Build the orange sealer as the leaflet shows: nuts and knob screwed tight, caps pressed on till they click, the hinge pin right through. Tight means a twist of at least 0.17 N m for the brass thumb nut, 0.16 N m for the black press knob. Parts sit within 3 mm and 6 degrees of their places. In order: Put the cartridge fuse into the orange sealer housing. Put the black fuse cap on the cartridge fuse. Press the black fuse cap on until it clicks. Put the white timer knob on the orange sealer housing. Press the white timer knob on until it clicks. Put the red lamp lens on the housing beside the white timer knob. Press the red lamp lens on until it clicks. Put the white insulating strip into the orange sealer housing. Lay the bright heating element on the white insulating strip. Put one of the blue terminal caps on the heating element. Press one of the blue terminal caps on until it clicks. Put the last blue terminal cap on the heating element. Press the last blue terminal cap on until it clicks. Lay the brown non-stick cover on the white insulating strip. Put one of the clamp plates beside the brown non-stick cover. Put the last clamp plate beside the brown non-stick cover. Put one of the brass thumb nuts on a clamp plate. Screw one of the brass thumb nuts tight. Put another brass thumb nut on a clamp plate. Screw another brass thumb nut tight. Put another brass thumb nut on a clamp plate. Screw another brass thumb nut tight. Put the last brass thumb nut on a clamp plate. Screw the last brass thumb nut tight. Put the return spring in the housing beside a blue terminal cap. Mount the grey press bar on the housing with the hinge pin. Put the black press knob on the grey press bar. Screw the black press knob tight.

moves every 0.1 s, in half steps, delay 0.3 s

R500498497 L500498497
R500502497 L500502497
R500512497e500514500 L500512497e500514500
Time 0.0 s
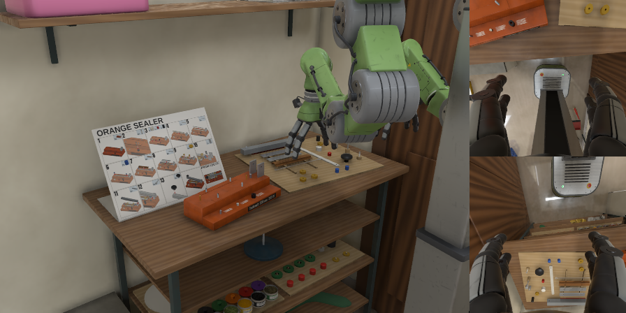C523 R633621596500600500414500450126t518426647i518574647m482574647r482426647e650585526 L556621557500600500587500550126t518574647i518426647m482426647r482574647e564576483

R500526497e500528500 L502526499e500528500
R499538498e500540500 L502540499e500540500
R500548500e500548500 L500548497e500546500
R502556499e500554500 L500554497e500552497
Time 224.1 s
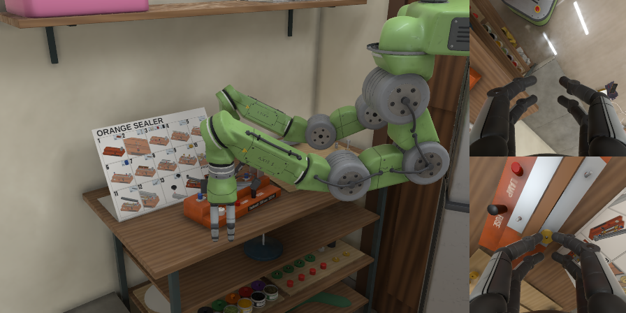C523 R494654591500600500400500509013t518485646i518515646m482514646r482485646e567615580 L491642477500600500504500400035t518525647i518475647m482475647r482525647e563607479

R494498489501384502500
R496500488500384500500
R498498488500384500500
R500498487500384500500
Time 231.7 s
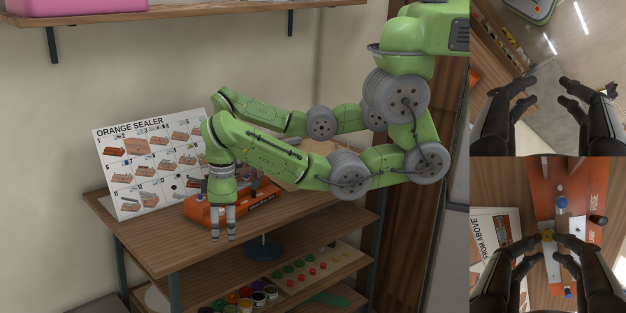C523 R491654585500600500571500429015t518484646i518515647m482515646r482485646e567607577 L491642477500600500504500400035t518525647i518475647m482475647r482525647e564606480

R517500502500378500500
R517498505500380500500
R515498509500378500500
R512498511499378498500
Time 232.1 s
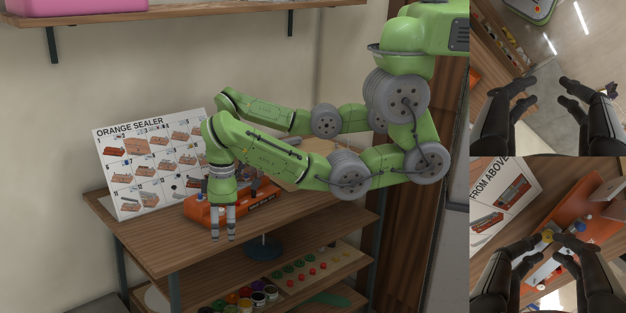C523 R494654584500600500600500509015t518484646i518515647m482515646r482485646e570605576 L491642477500600500504500400035t518525647i518475647m482475647r482525647e564606480

R511500514500378500500
R507502515500380500500
R507504515500388500500
R503500510500426500500
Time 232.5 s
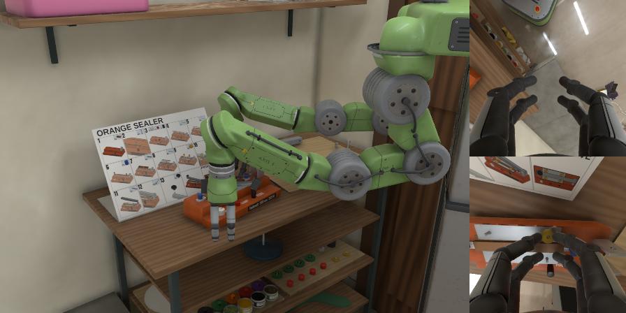C523 R497654585500600500557500582015t518484646i518515647m482515646r482485646e573602577 L491642477500600500504500400035t518525647i518475647m482475647r482525647e564606480

R502500503500470500500
hold
hold
R503504500500512500500t500502500i500499500m500499500r500501500
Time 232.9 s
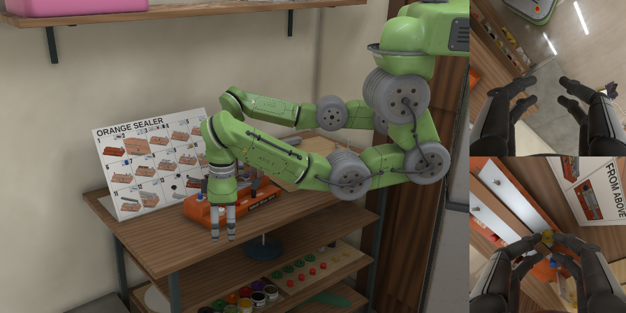C523 R498655588500600500487500599015t518484646i518515647m482515646r482485646e574599578 L491642477500600500504500400035t518525647i518475647m482475647r482525647e564606480

R503510498500530500500t500503499i500494498m500496499r500504499
R502510493500566500500t500501500i500499500m500499500r500501500
R500508487500600500500t500502499i500496499m500497499r500503499
R499508486500620500500t500505498i500492497m500494497r500506497
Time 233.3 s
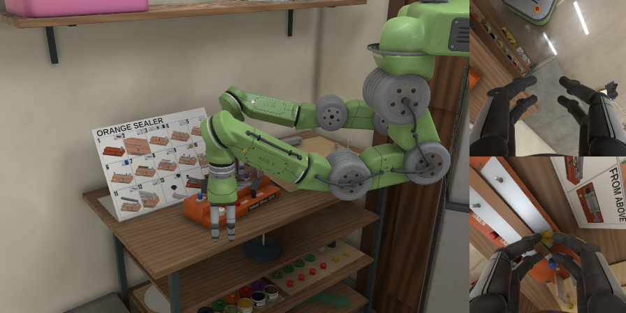C523 R498655588500600500487500599015t518485646i518515647m482515646r482485646e574599578 L491642477500600500504500400035t518525647i518475647m482475647r482525647e564606480

R497506487499624498500
R496506488499624498500
R493506488499624498500t500504499i500491497m500497499r500503499
R490506490498624501500t500504499i500490497m500496499r500503499
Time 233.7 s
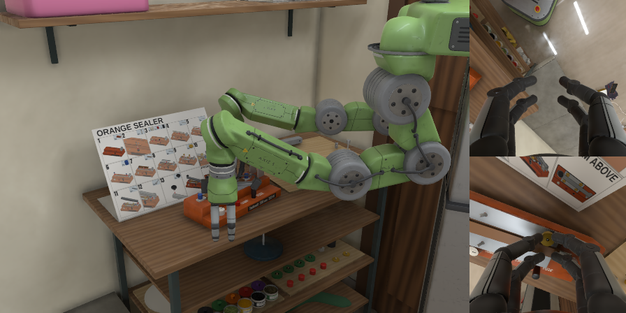C523 R497656586499600501548500588011t518486646i518513646m482512645r482488645e573603577 L491642477500600500504500400035t518525647i518475647m482475647r482525647e563606480

R488506494498624501500t500505498i500489496m500496499r500504499
R488506497497624500500t500505498i500487495m500495498r500505498
R487506500497624500500i500488496m500496499r500504499
R487506503499624498500t500503499m500497499
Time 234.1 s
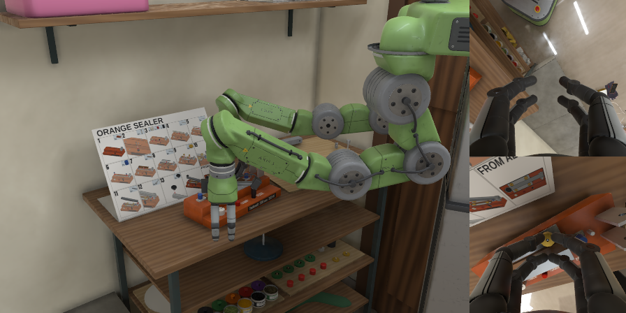C523 R495656585500600501598500519008t518489645i518513646m482507643r482493643e571606577 L491641477500600500504500400035t518525647i518475647m482475647r482525647e564606480

R487506506500622500500i500489496r500503499
R489506509498624501500m500498499r500502499
R492506512500624503500t500502500i500491497m500499500r500501500
R494506512500624503500t500501500m500499500
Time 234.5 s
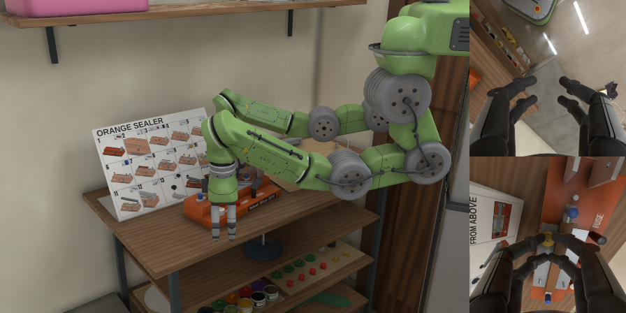C523 R492656585500600500577500436008t518490644i518513646m482506643r482493643e567608577 L492641477500600500504500400035t518525647i518475647m482475647r482525647e563606480

R497506515500622503500i500492498m500501500r500501500
R501506517498624501500i500494498m500501500r500499500
R505506516500624500500t499501500i500495499m500502501r500498501
R510506515501624502500t499501500
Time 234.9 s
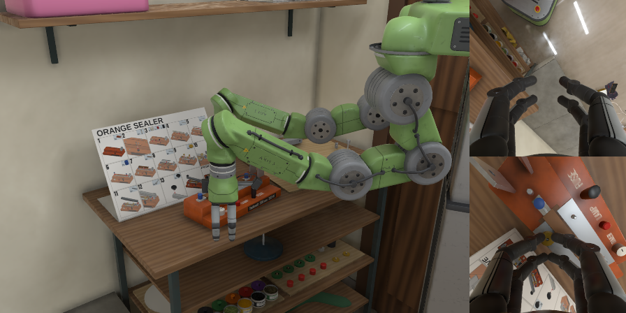C523 R491656587500600500500500400008t519489645i518513645m482507644r482493644e565610578 L492641477500600500504500400035t518525647i518475647m482475647r482525647e563606480

R511506514501616502500t499502499i500494498m500499500r500500499
R510508510501576502500r500501499
Ri500495498m500499499
Rt500505499i500492497m500497498r500503499
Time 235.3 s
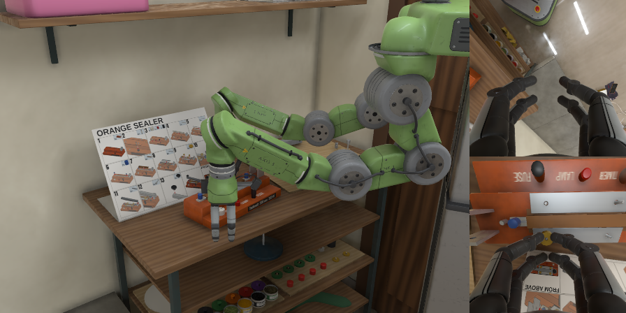C523 R492656589501600500423500436009t519487645i518512646m482509645r482492644e565613579 L491642476500600500504500400035t518525647i518475647m482475647r482525647e563606479

R502506506500502500500t500507498i500490496m500495498r500505498
Ri500489496m500495498r500505498
hold
R502506506503500500500
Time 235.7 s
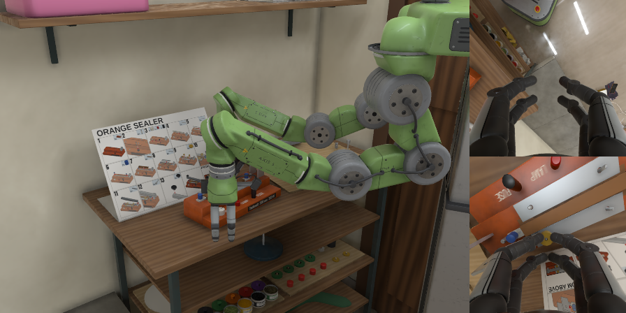C523 R493656590500600500406500465009t518487645i518512645m482507644r482492643e566614580 L491642476500600500504500400035t518525647i518475647m482475647r482525647e563606479

R502498506503494500500t500503499i500494497m500501500r500499500
R501492504501484502500t500496500i500503499m500509502r500491502
R497490502502458503500t500491501i500509501m500514503r500486503
R496490501505430503500t500491501i500510501m500514503r500487503
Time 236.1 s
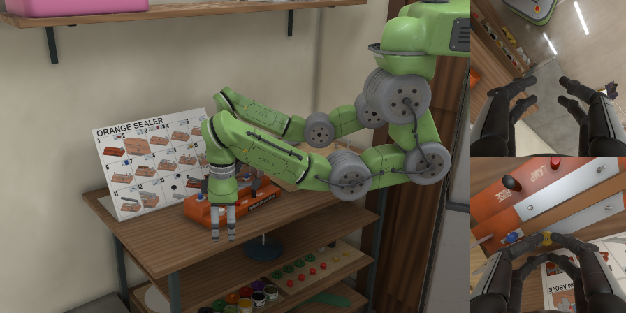C523 R493656590500600499406500465009t518487645i518512646m482506643r482493643e566614580 L491642476500600500504500400035t518525647i518475647m482475647r482525647e563606480

R496494495507416505500t500494501m500509502
R497498492505414506500r500496501
R494498489502414506500i500501500
R495500491502418506500
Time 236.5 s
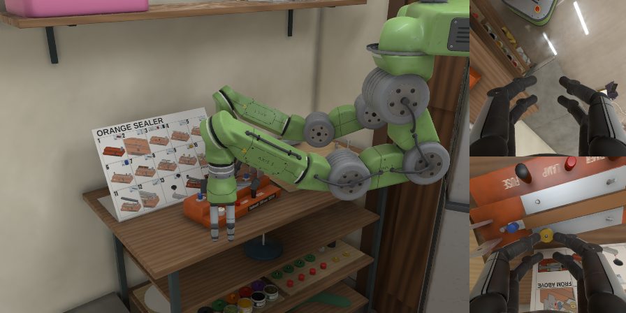C523 R492655591499600501420500440022t518480646i518518646m482518646r482482646e566613579 L491642477500600500504500400035t518525647i518475647m482475647r482525647e564606480

R498508494502448503500
R500512497501480502500
R503512500
R503510500
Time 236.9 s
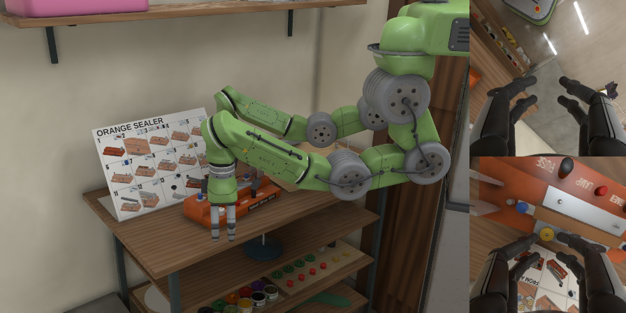C523 R490655589494600502469500405028t518478646i518522646m482521647r482479647e567613578 L491642477500600500504500400035t518525647i518475647m482475647r482525647e564606480

hold
hold
hold
R506500501t500505500i500496500m500494500r500505500
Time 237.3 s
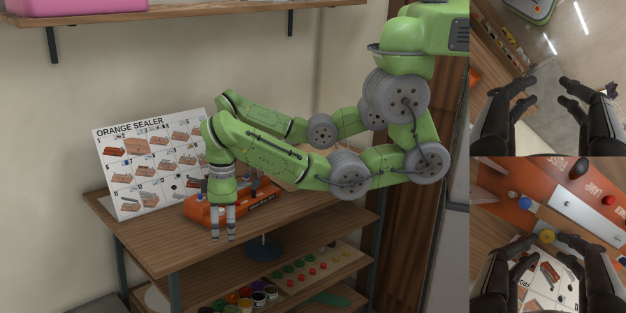C523 R490657588494600502478500402028t518478646i518522646m482521647r482479647e568614578 L491642477500600500504500400035t518525647i518475647m482475647r482525647e564606480

hold
R506500501i500496500r500505500
Rt500499500i500501500m500494500r500505500
Rm500494500r500505500
Rm500494500r500505500
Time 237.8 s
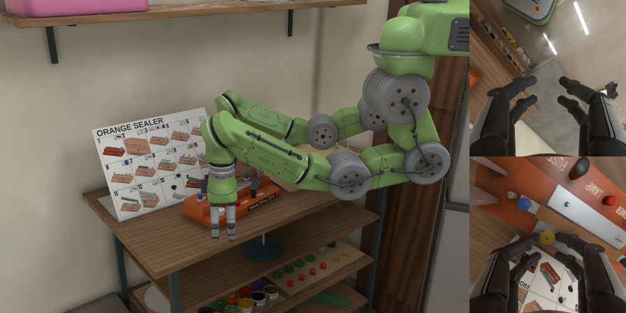C523 R490657588493600502478500402023t518481647i518519646m482518647r482482647e568615578 L491642477500600500504500400035t518525647i518475647m482475647r482525647e564606480

Rm500494500r500505500
Rm500494500r500505500
Rm500494500r500505500
R503498500500502500500r500506500
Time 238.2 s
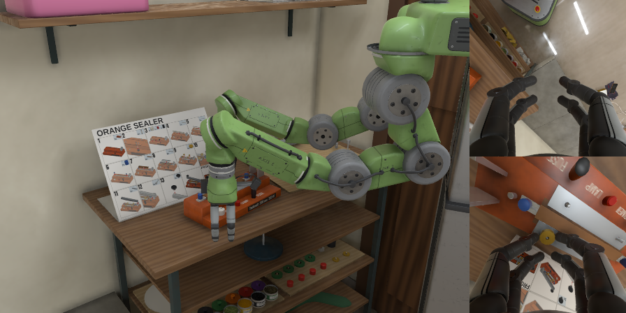C523 R490657588494600502478500403023t518480647i518519646m482512647r482487647e568615578 L491642477500600500504500400035t518525647i518475647m482475647r482525647e564606480

Rt500507498i500492498m500491496r500509496
Rt500521492i500473488m500473483r500527484
Rt500531483i500459475m500460467r500539469
R503498500t500525488i500467482m500467476r500532478
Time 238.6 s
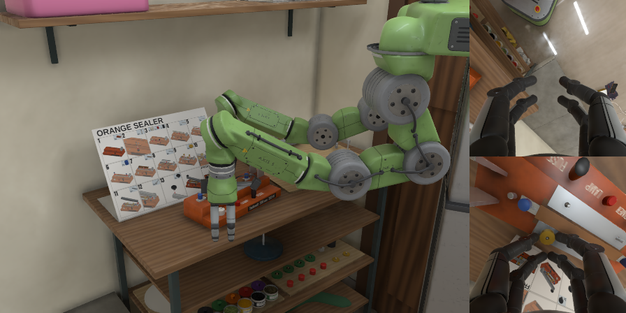C523 R490657588494600502477500403024t518480647i518519646m482506647r482492647e568615578 L491642477500600500504500400035t518525647i518475647m482475647r482525647e564606480

Rt500522489i500469484m500469479r500530480
Rt500525487i500465480m500466475r500533476
Rt500528484i500461476m500462470r500537471
Rt500531482i500457472m500459466r500540467
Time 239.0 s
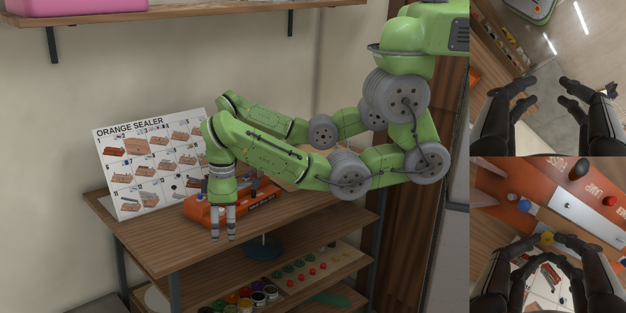C523 R490658588494600502477500403017t518483646i518517645m482504645r482495645e568615578 L491642477500600500504500400035t518525647i518475647m482475647r482525647e564606480

Rt500533481i500456470m500457463r500542465
Rt500532481
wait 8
R502496503500522500500
R504496505500544500500
R503496508501554502500
R502496509501550502500
R501496507501532502500
R499496506500514500500
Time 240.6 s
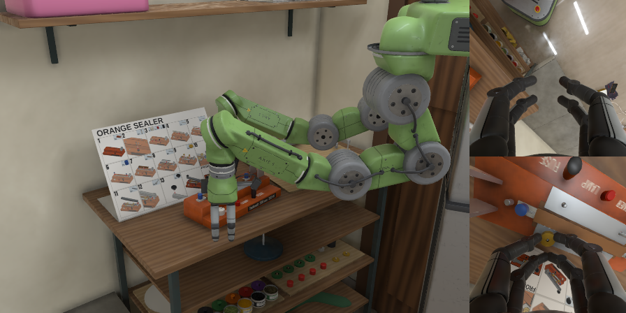C523 R491658589494600502463500407015t519484645i518516645m482504645r482495645e569615578 L491642477500600500504500400035t518525647i518475647m482475647r482525647e564606480

hold
hold
R501496507501522502500
R502496509501542502500
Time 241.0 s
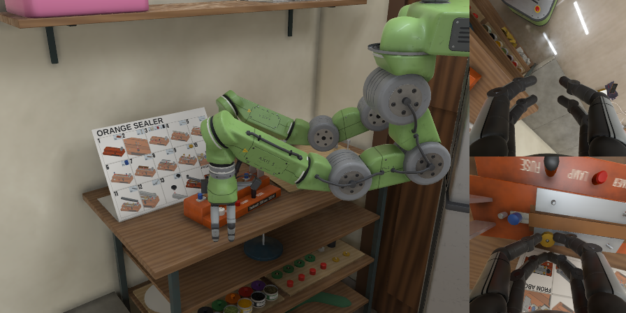C523 R492658589495600504443500418015t518485645i518516645m482504645r482495645e569616578 L491642477500600500504500400035t518525647i518475647m482475647r482525647e563606479

R503496510501554502500
R503496510501552502500
R503496510501534502500
hold
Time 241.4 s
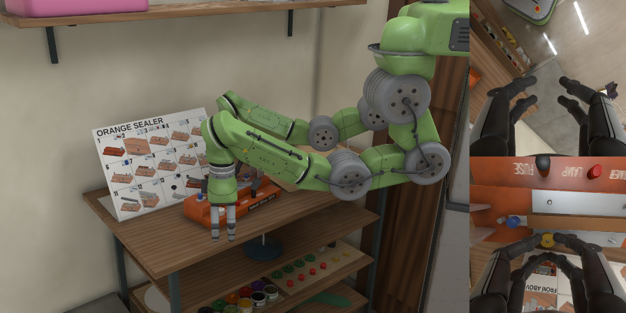C523 R492658590495600505432500427015t518485645i518516645m482504645r482495645e569616578 L491642477500600500504500400035t518525647i518475647m482475647r482525647e563606480

R499496508
hold
R499496508500506500500
R502496509500522500500
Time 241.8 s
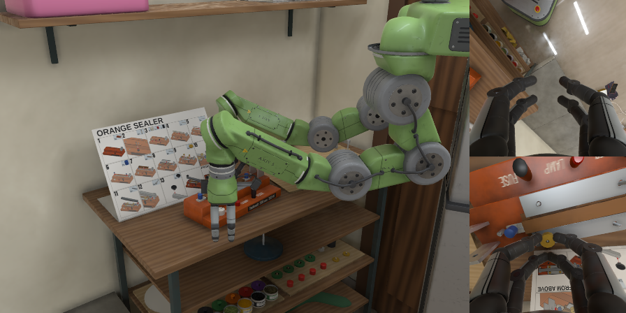C523 R493658590496600506417500445015t518485645i518516645m482504645r482495645e569617578 L491642476500600500504500400035t518525647i518475647m482475647r482525647e563606479

R503496510501540502500
R506496511501552502500t501530483i500457469
R507496512501552502500
R506496511500536500500
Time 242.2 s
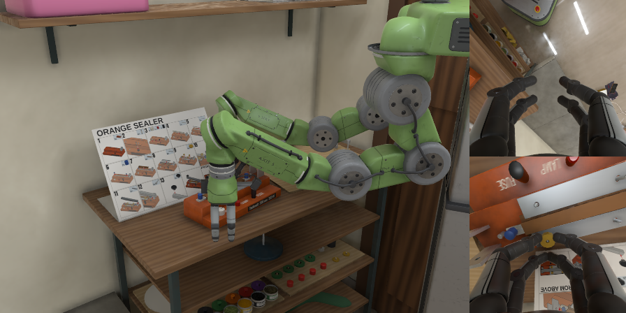C523 R493658590497600506412500453015t518485645i518516645m482504645r482495645e568616578 L491642477500600500504500400035t518525647i518475647m482475647r482525647e563606480

hold
hold
hold
R503498500500500500500
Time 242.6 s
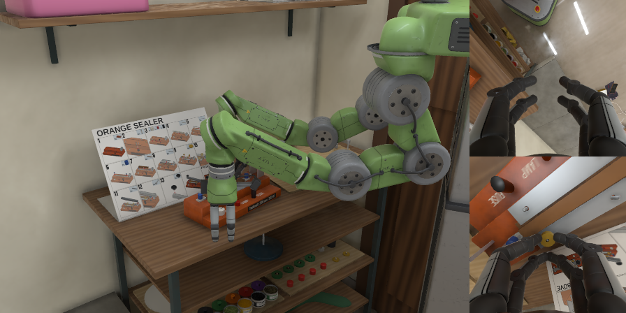C523 R494658591499600506402500479016t518484645i518516645m482504645r482495645e568617578 L491642477500600500504500400035t518525647i518475647m482475647r482525647e564606480

hold
hold
R504498502
Rt500526486i500460475m500462470r500537472
R502498503500498500500t500512495i500481492m500482490r500518490
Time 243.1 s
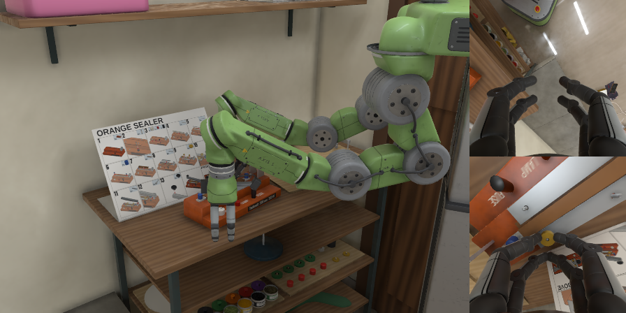C523 R494658591499600506402500479016t518484645i518516645m482504645r482495645e568617578 L491642477500600500504500400035t518525647i518475647m482475647r482525647e564606480

R504498505501496502500t500499500i500500501m500501500r500499500
R502498506501496502500t500499500i500501500m500502500r500498500
R501498504500494500500t500498500i500501500m500503500r500497500
R502498503500494500500t500498500i500501499m500503500r500497500
R501498502500494500500t500496500i500503500m500505500r500495500
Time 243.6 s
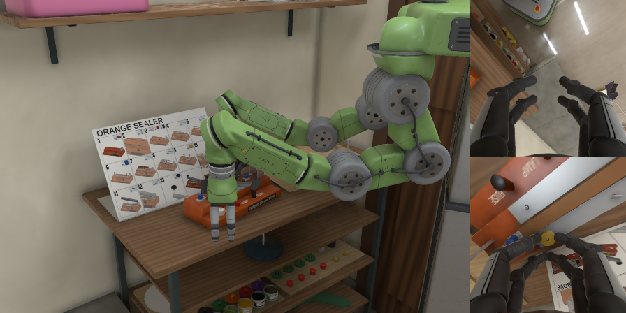C523 R494657591498600507403500477019t518483645i518518646m482506646r482493646e568617578 L491642477500600500504500400035t518525647i518475647m482475647r482525647e564606480

R503496500500490500500t500494501i500505500m500511501r500488501
R502490499500488500500i500505501m500514501r500488501
R502480499498490501500t500498501i500502500m500511500
R500474500496492498500i500499500r500495500
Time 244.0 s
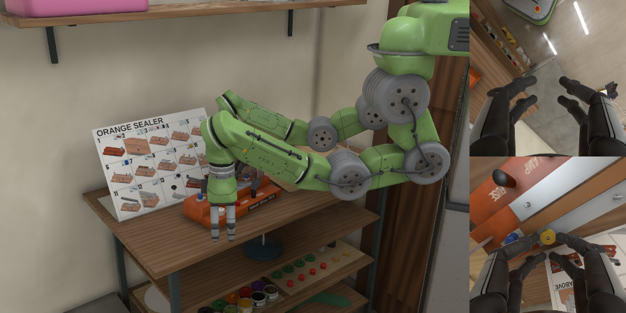C523 R493657592498600507404500473025t518480645i518521646m482510646r482489646e568617578 L491642477500600500504500400035t518525647i518475647m482475647r482525647e564606480

R501478502496496498500t500502500i500498500m500502500r500498500
Rt500502500
hold
hold
